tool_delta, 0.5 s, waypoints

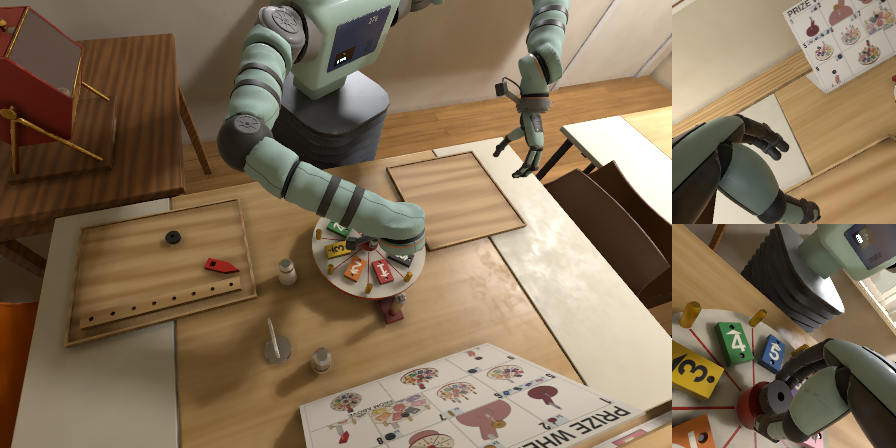R 119 605 377, 1 100 0, -3 0 100, 39, tips 13 14 104, 18 65 105, 3 65 105. L 435 514 527, -27 96 -13, -40 1 92, 57, tips 13 -4 104, 18 -74 105, 4 -74 105. Base. Camera 706, 5 83 55, 100 -7 0

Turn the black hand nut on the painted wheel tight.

R500500500501501491493t500505500i500495500m500495500 L500500500500500500501t500500500i500500500m500500500 B500500500
